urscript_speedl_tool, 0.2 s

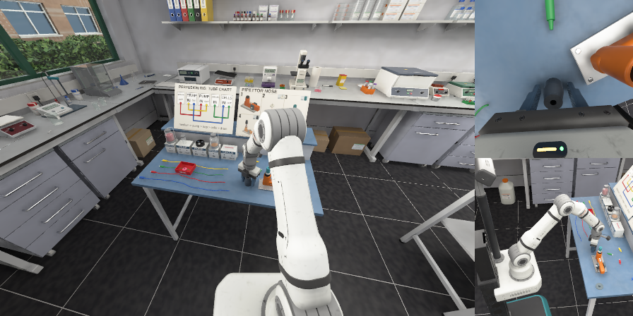R 61 678 599, -1 100 0, 81 1 -59, 54. Base. Head 0 40. Camera 1546, 0 64 77, 100 0 0

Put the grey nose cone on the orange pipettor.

speedl(in_tool([-0.003, 0.002, 0.002, 0.00, 0.00, 0.00]), a=5)
rq_move(223)
set_base([0.000, 0.000, 0.00])
set_head([0.00, 0.00])
